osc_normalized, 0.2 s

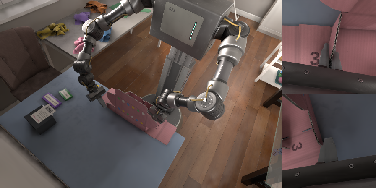R 542 -184 38, 6 73 -68, 100 -9 -1, 0. L 451 126 18, 42 -5 -91, -11 -99 0, 2. Base. Camera 961 304 1016, -53 -30 -79, -60 79 10

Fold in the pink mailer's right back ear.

[-0.090, 0.031, 0.000, -0.027, -0.014, -0.015, 1.00, 0.000, 0.000, 0.000, 0.000, 0.000, 0.000, 0.99, 0.000, 0.000, 0.000]
